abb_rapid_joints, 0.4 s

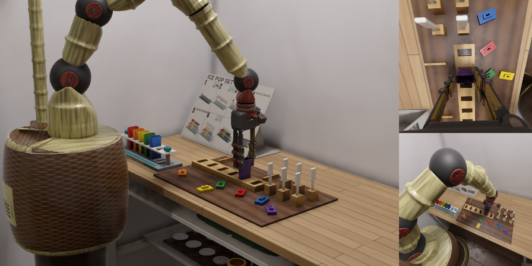R joints 17 21 36 88 0 34 -121, 574 -163 90, 1 0 -100, -97 -23 -1, 42. Torso joints 264. Base. Camera -406 -1923 767, 40 87 -28, 91 -42 0
MoveAbsJ [16.8,21.4,36.4,87.7,0.2,33.8,-120.5], vmax, fine, tool0;
g_MoveTo 42.2;
Set_torso [264.4];
Set_base [0.0,0.0,0.0];

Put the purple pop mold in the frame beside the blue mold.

MoveAbsJ [16.7,19.2,35.5,88.8,0.2,35.9,-120.4], vmax, fine, tool0;
g_MoveTo 35.5;
